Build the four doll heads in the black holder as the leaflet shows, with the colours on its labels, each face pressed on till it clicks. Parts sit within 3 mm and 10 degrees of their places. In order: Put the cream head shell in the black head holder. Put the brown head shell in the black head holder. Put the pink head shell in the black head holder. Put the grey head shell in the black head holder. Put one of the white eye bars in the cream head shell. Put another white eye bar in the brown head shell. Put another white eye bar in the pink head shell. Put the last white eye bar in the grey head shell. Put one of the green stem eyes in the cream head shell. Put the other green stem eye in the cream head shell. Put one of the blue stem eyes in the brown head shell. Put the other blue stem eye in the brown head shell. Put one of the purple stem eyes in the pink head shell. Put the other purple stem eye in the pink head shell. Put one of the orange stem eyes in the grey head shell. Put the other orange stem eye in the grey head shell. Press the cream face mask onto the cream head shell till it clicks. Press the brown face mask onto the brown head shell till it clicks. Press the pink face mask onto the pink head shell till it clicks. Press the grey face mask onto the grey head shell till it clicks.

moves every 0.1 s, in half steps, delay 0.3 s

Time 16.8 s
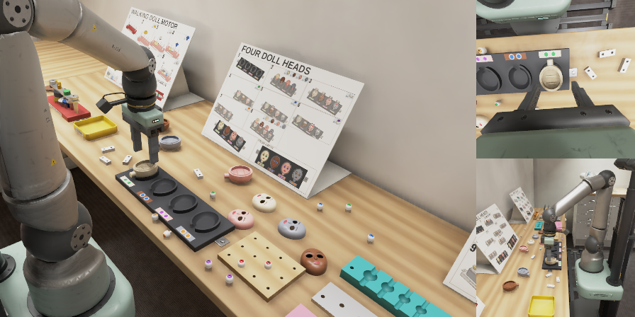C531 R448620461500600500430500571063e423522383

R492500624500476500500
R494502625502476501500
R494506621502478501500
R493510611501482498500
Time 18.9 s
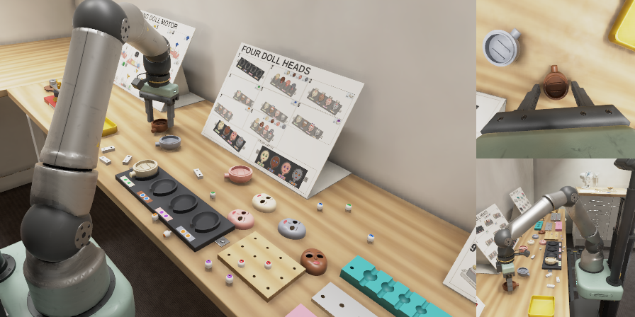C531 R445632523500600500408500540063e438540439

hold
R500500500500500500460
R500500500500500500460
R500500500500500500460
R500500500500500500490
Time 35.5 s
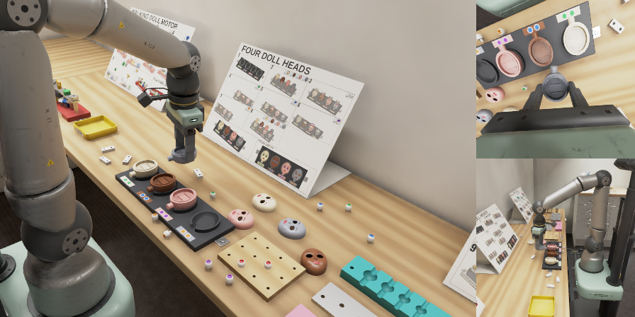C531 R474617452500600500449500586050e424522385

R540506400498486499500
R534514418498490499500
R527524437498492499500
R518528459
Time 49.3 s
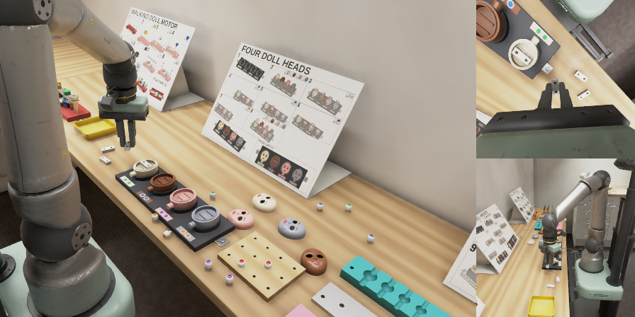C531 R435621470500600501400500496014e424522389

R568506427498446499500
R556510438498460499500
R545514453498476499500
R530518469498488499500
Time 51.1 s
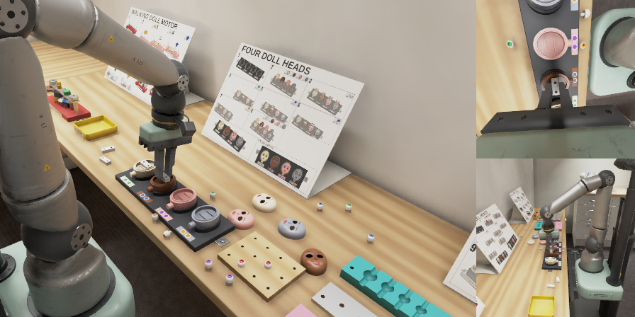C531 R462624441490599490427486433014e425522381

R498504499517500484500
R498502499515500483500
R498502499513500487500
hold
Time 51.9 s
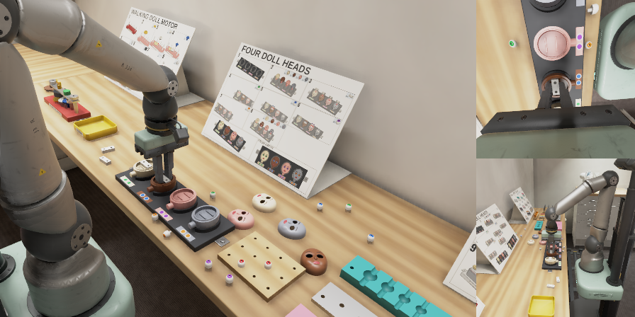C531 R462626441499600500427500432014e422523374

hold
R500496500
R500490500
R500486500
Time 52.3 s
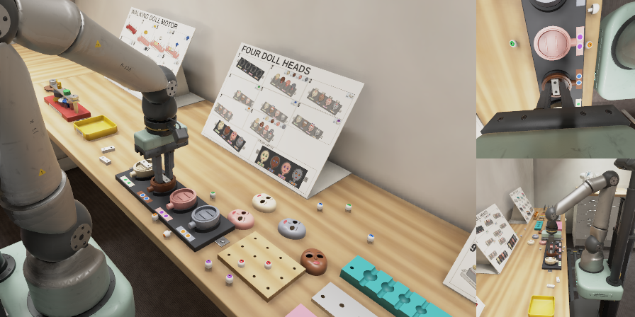C531 R462626441500600501427501432017e421523373

R497484501
R468484522500498500500
R429486551500496500500
R408492563497494501500
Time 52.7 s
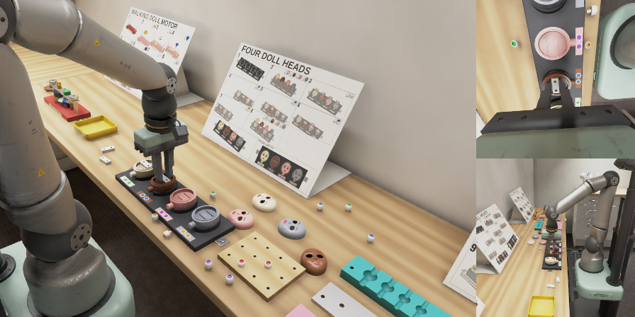C531 R462624441500600501427501432017e421523372

R404496566499492502500
R403500567502490501500
R404502566502490501500
R409506561500492500500
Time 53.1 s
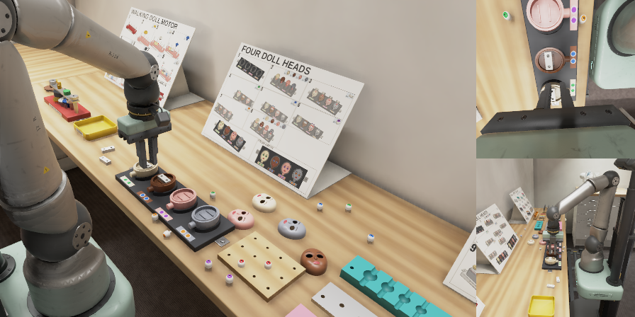C531 R449621450500600500429500430017e421523374

R420508554500494500500
R436516543501496503500
R452524532501498503500
R473524521
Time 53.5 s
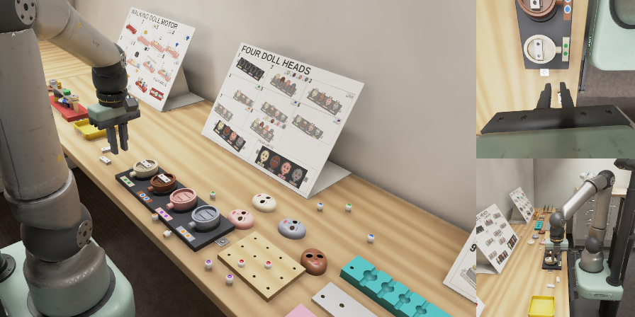C531 R428622465501600500434500425017e423522384

R490520508
R499514502
hold
hold
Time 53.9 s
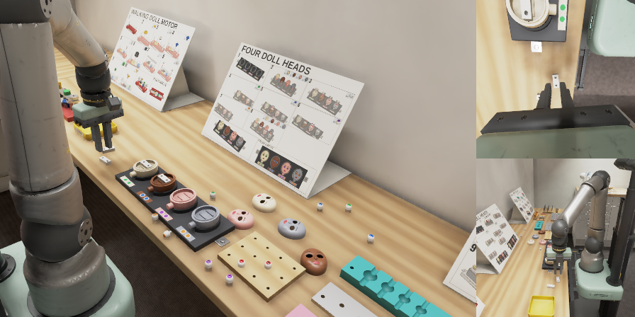C531 R417626472500600500435500424017e424522394

hold
hold
R500516500500500500504
R498532499
R498534499
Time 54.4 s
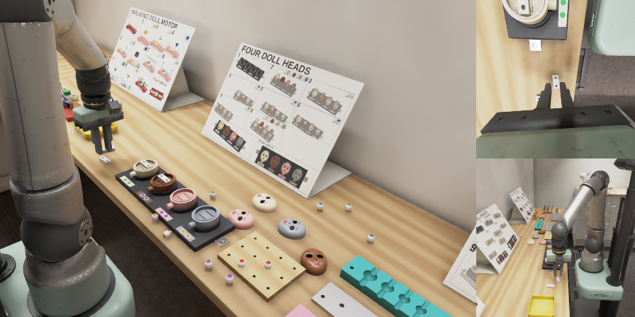C531 R417628472500600500435500424017e424522395

R498524499
R500512500
hold
hold
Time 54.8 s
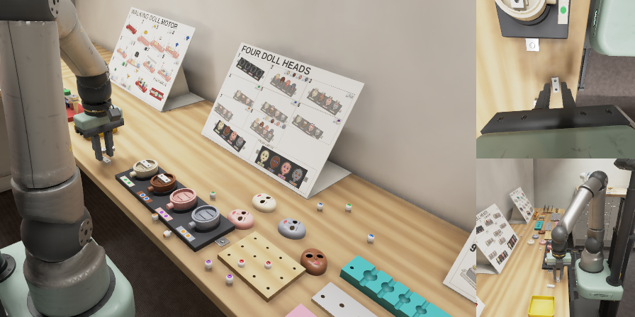C531 R417633472500600500435500424021e424523398

hold
R500500500500498500491
hold
R500500500500500500500
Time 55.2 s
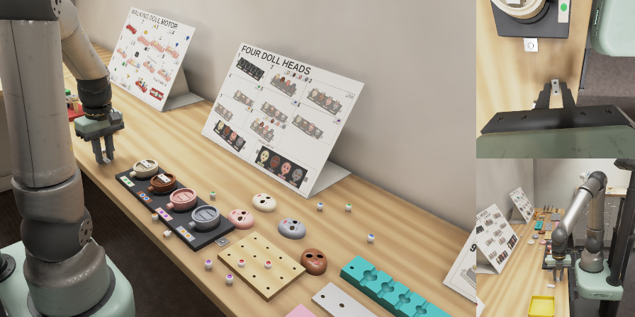C531 R417635472500600500435500424021e424523399

hold
R500490500
R500472500
R508450495
R518428485500502500500
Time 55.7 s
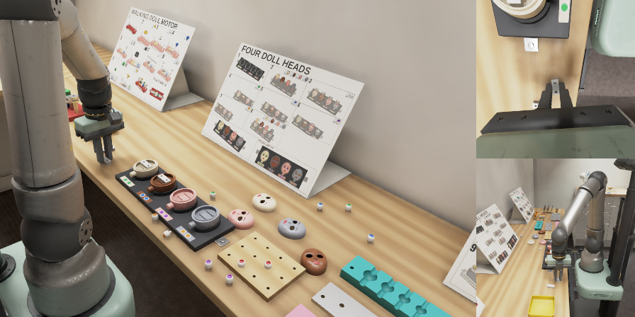C531 R417635472500600500436500423014e424523399

R540428468500504500500
R569450448500504500500
R587474434500504500500
R591490427498506499500
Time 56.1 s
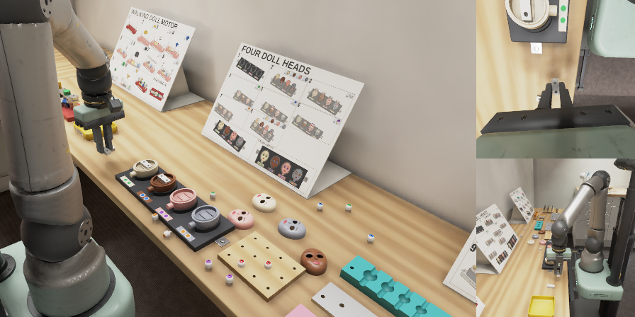C531 R419624471500600500435500424014e423522391

R594498426498506499500
R596502427498506499500e496508453
R596502427498506499500e496506460
R596502427500506500500
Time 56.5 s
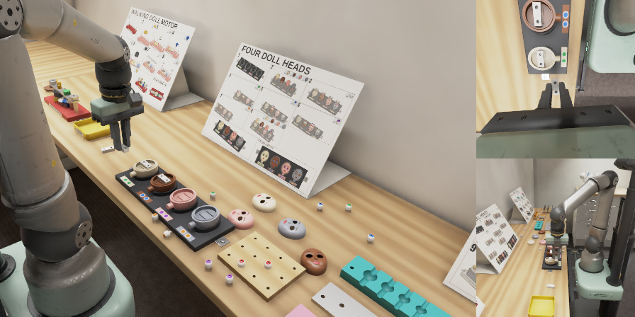C531 R437617457500600500432500426014e421523375

R591502431500506500500
R583506436498504499500
R570510447
R557514457499502497500
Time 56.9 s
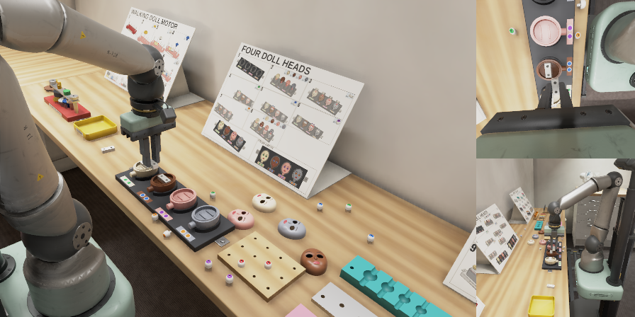C531 R458617441499600501429500430014e419524366

R538518472
R518520485
R508516495
hold
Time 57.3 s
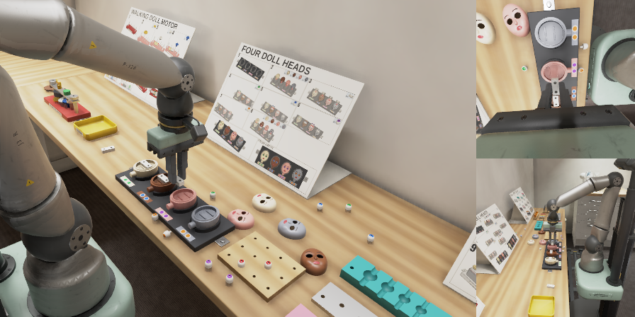C531 R473619428499600501427500431014e419524365

R500502500
hold
hold
hold
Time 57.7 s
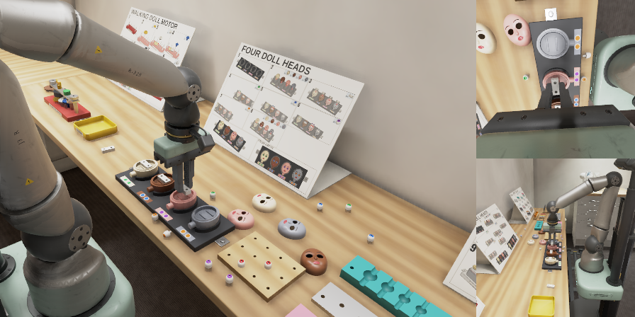C531 R476622426500600500427500431014e420524367

R500508500489500510500
R498516499481500519500
R502518501482500517500
R500514500487500513500
R503508502
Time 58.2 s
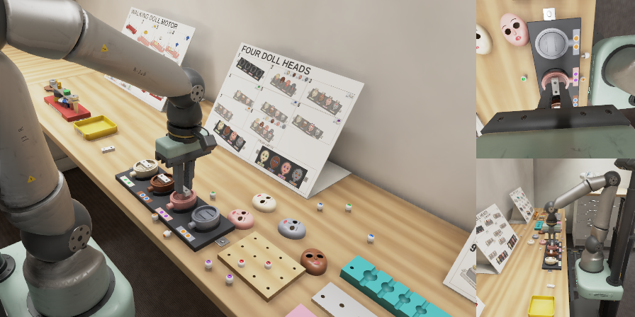C531 R476623426495600495427493432014e421523370

R503504502501500498500
R502502501511500490500
R499504502517500484500
R498502499515500483500
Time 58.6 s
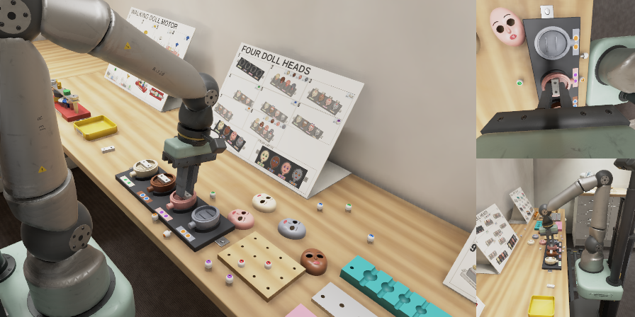C531 R476626427487598488428482433014e427522381

R498502499513500487500
R498502499507500493500
hold
hold
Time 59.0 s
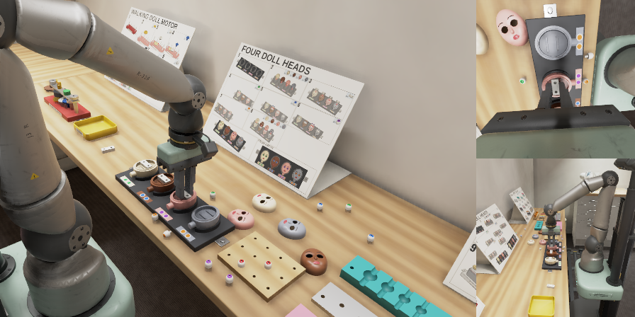C531 R476626427498600498427497431014e423523373

hold
R500500500500500500503
hold
R500498500
R500492500
R500486500
R500482500
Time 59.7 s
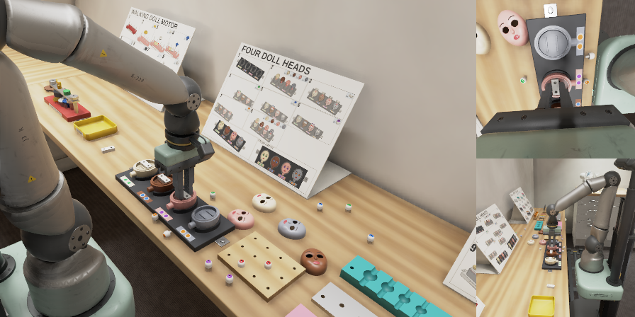C531 R476626427500600500427500431014e421523370

R480484521500488500500
R443486554500470500500
R419490579500454500500
R413496585500444500500
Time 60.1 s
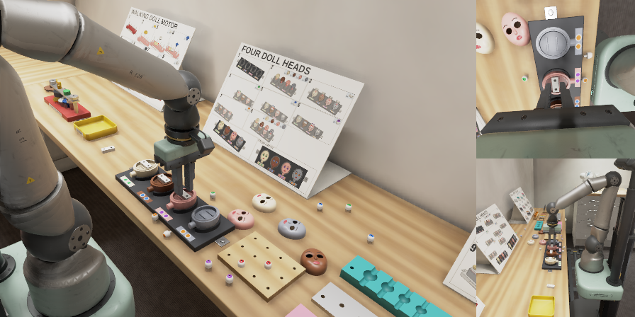C531 R475623427500600500428500431017e420524368

R412500587502440501500
R412500587502436501500
R412500587500432500500
R412500587500430500500
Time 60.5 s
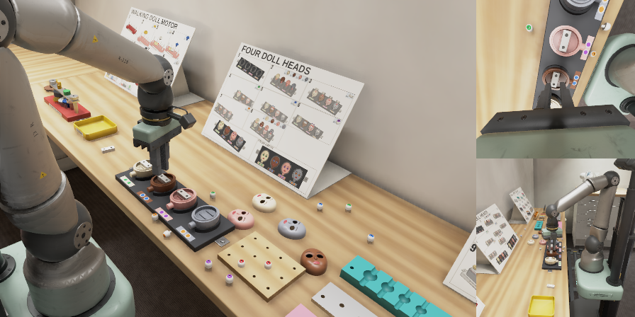C531 R458621444501600500458500409017e422523370

R412500587501432503500
R413502585501436503500
R417504583502442501500
R423506577502452501500
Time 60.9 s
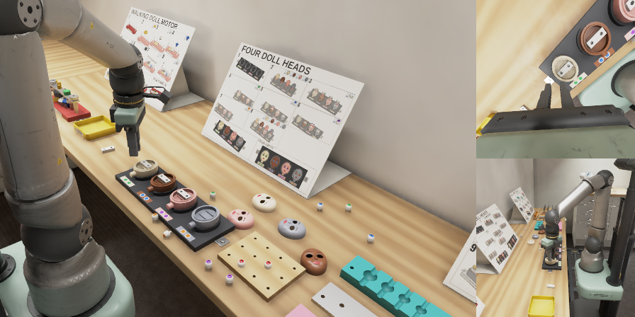C531 R438621463501600500509499400017e425522382

R434512565502464501500
R449522549502476501500
R469526532500486500500
R486524515
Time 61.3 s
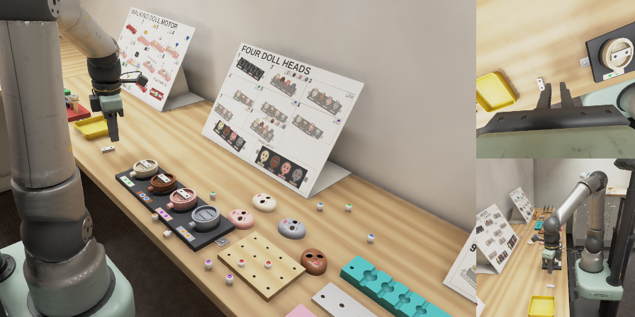C531 R421622481500600500548500412017e424523398

R497516505
R500508500
hold
hold
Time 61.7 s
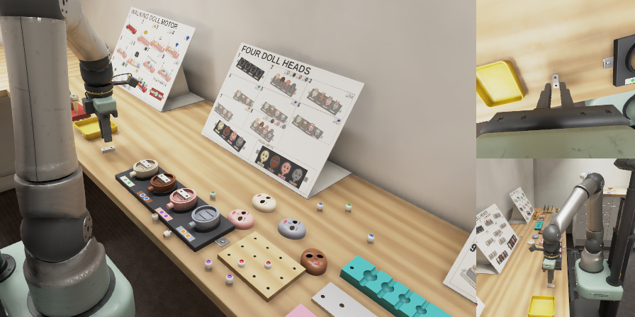C531 R415627487501600500555499417017e423525408

hold
hold
R500516500502500501504
R500532500
R500532500
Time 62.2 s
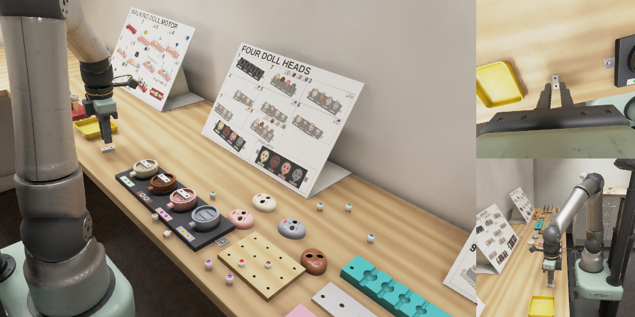C531 R415628487500600500555500417017e423525408

R500524500
hold
R500504500
hold
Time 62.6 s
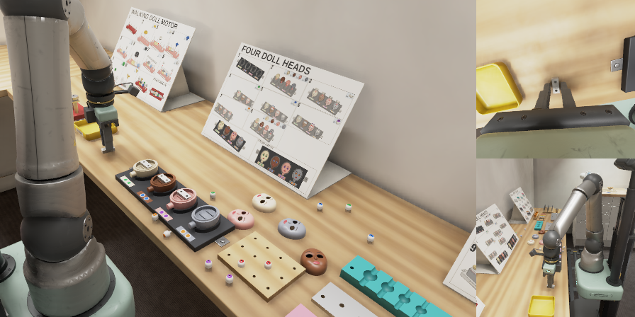C531 R415634487500600501555500417021e423525411

hold
R498500499500500500491
hold
hold
hold
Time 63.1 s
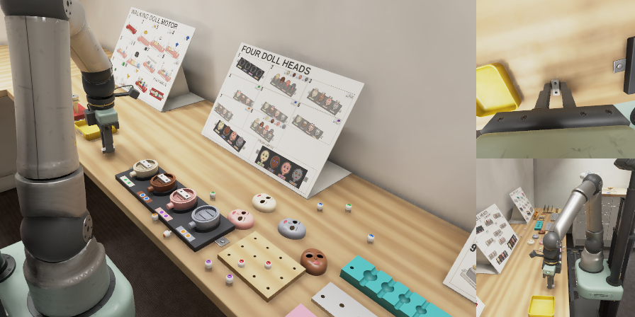C531 R415635487500600501555501417021e423526412

R500488500
R502470501
R509448494498504499500
R519426481498514499500
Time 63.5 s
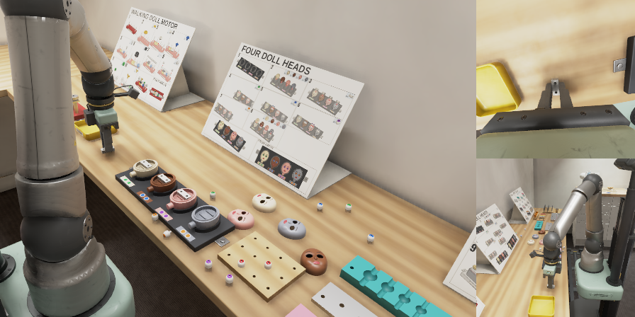C531 R415635487500600500555500417014e423526412

R539428458500524500500
R566452435499534502500
R582476419499542502500
R587492415500546500500
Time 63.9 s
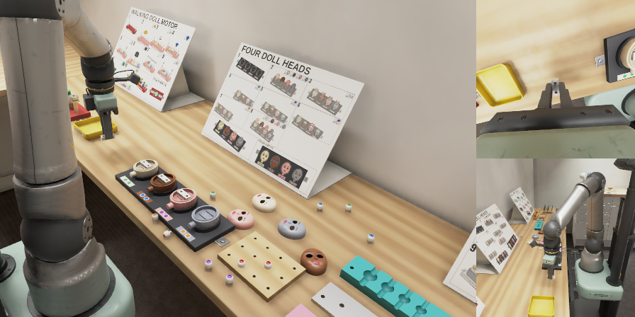C531 R418621484500600500549500413014e423524404

R587500415498550499500
R588502413498552499500e502504428
R588500413500554500500
R588500413500554500500
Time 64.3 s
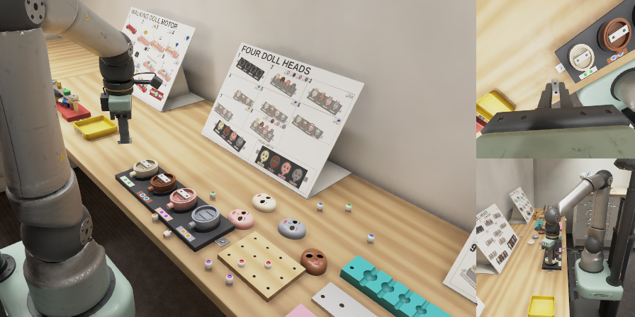C531 R436617466500600501518501402014e425522385

R588500413498554499500
R588500413498552499500
R588502413498550499500
R589502411498548499500
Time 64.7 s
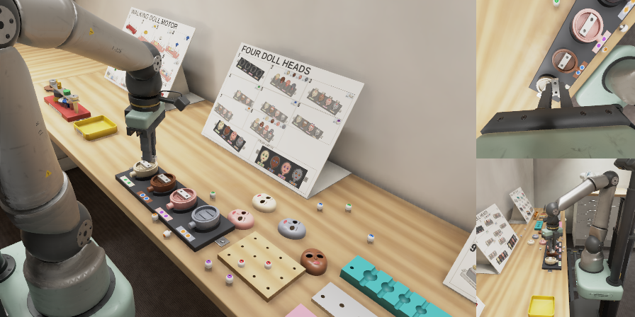C531 R455617446499600501477501403014e423523370

R586502417498544499500
R580504422498538499500
R568508434498528499500
R556514447497518498500
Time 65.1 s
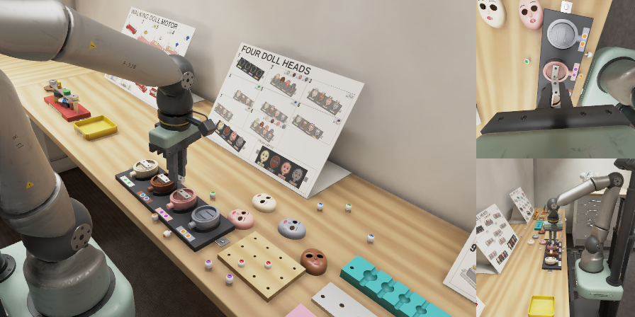C531 R474617427499600501442500418014e419525363

R540518466497510498500
R520520482
R507516493
hold
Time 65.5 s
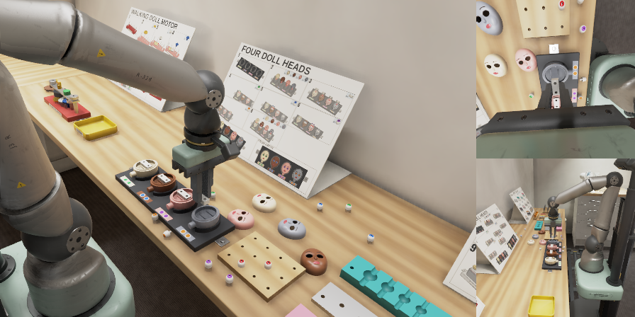C531 R488619413499600500428500431014e419524366

hold
hold
hold
hold
R501510498492500509500
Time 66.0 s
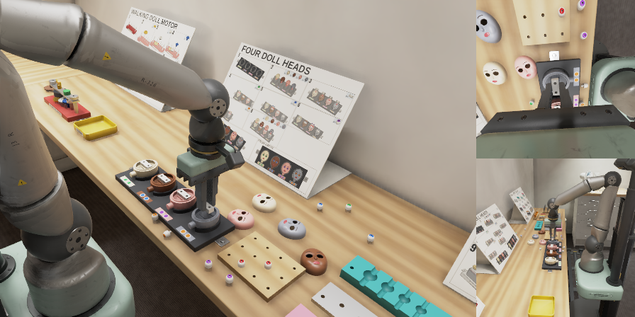C531 R489622412500600500427500431014e421524368

R501516498484502518500
R502518501481502519500
R500514500487500513500
R502510504
R502504504501500498500
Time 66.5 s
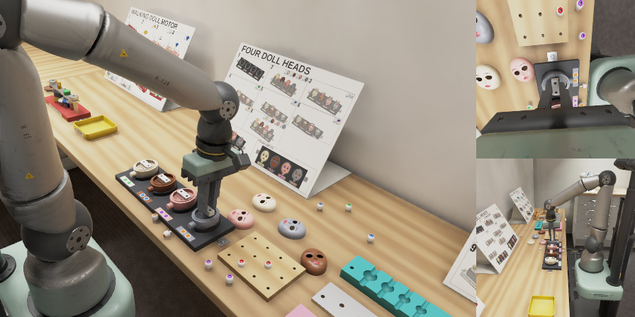C531 R490624412491599492427488432014e425523375

R502502501508500491500
R500502500515500483500
R498504499517500484500
R498502499513500487500
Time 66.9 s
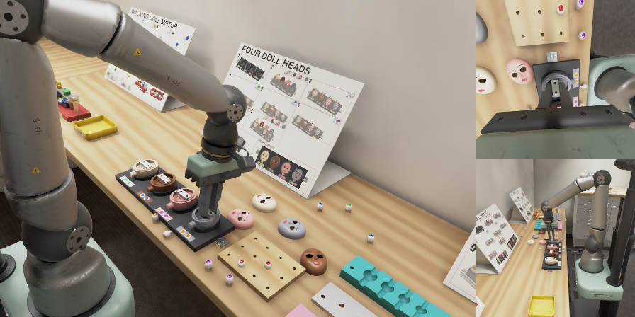C531 R490626412488599489428484433014e428522382

R498500499507500493500
hold
hold
R500500500500500500503
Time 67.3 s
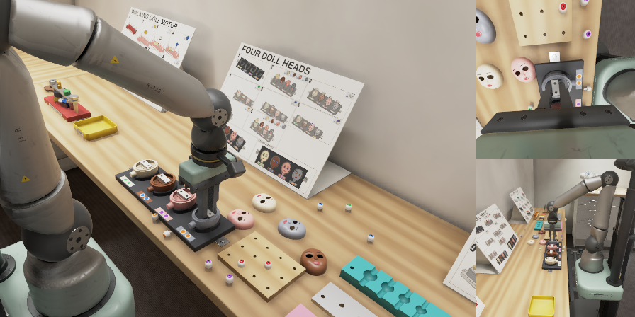C531 R490626412500600500427499432014e423523372

hold
hold
R501496498
R501490498
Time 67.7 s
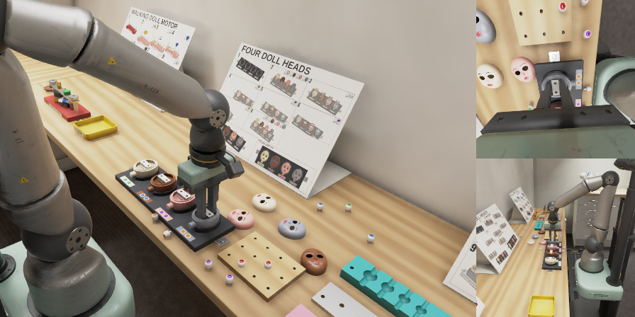C531 R490626412500600500427500432017e422523371

R500484500
R500480507
R502484546
R503490584
R506496595
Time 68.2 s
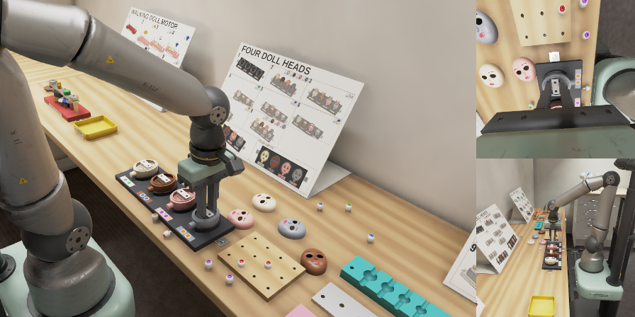C531 R490624412500600500427500432017e421523370

R505504585
R503516568
R501522548
R502522524
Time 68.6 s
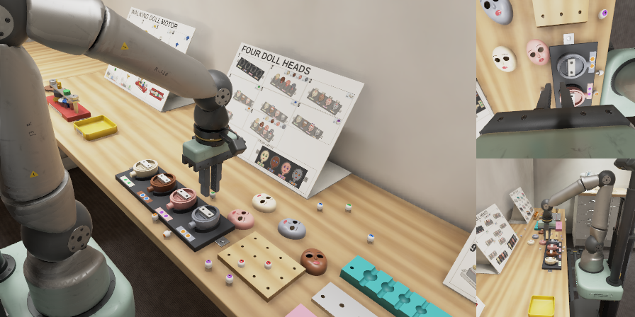C531 R491622426500600500427500432017e426522378

R502520508
hold
hold
R498500499
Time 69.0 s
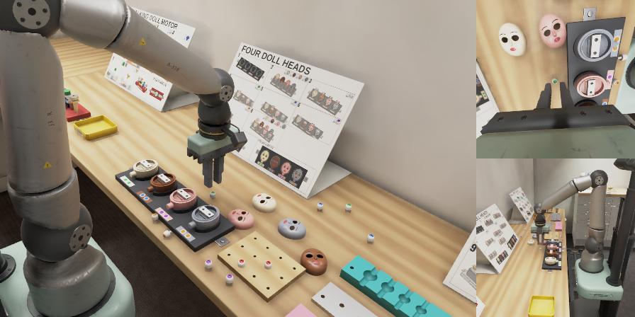C531 R491626438500600500427499432017e430522388

hold
hold
hold
R500518500500500500504
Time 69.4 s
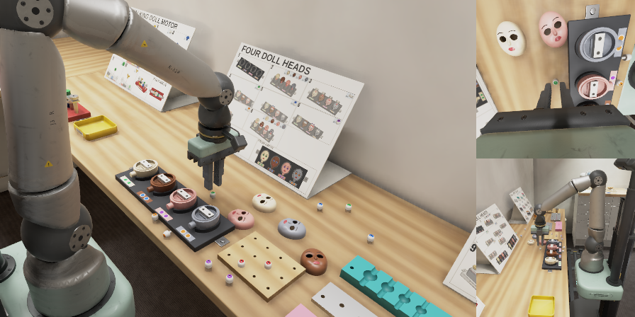C531 R491627438500600500427500432017e431522389

R500534500
R500532500
R500522500
R500512500
hold
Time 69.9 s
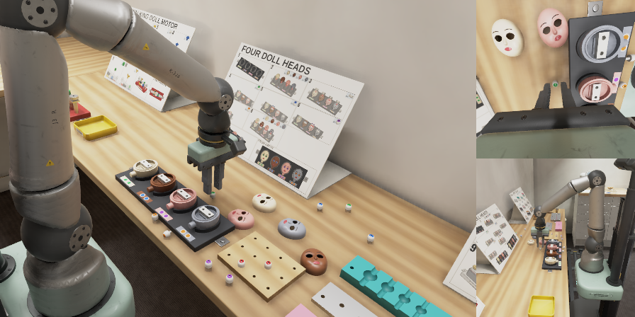C531 R491631438500600500427500432021e432522391

hold
R500500500500500500479
hold
hold
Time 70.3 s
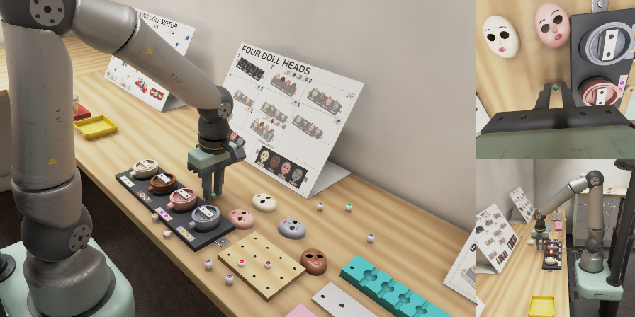C531 R491634438500600500427500432021e433523393

hold
R500496500
R500482500
R499462502
R487436506
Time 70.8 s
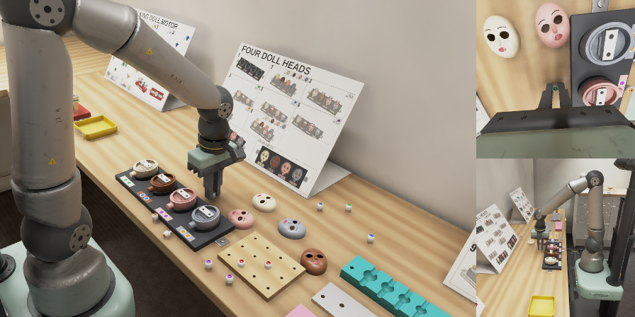C531 R491634438500600500427500432012e433523393

R468420514
R437434527500498500500
R407460542
R392482547
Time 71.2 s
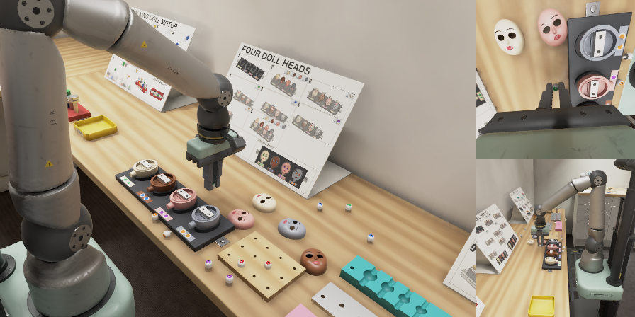C531 R490626438500600500427500432012e430522387

R391494548
R396502547
R407508542
R426512532
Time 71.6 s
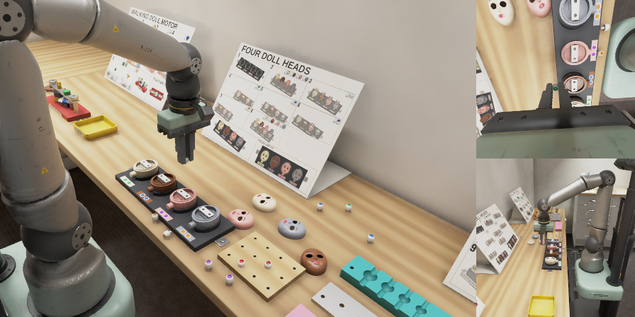C531 R472615446501600500427501431012e424522377

R443516524
R466520514
R486520508
R496512502
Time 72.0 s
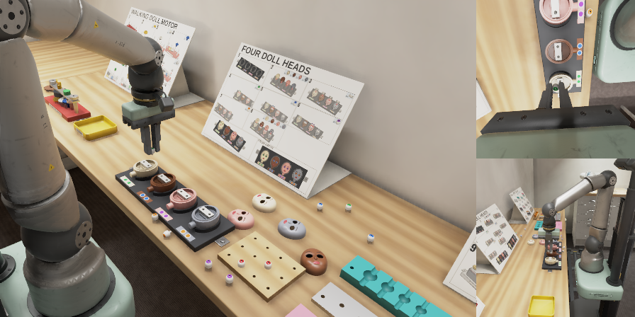C531 R452616455501600500427500431012e423522377

hold
hold
hold
hold
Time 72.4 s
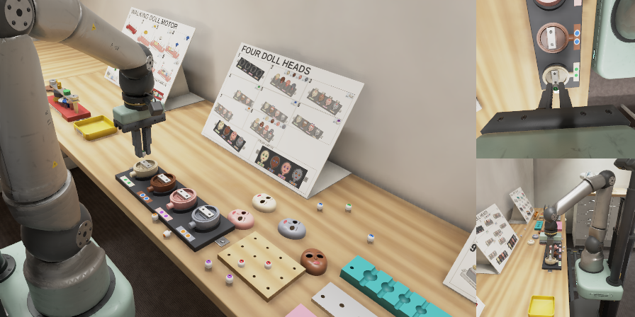C531 R447620458500600500427500431012e424522379

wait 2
R500508500
R502516501
R501516503
R500512500
R498512499
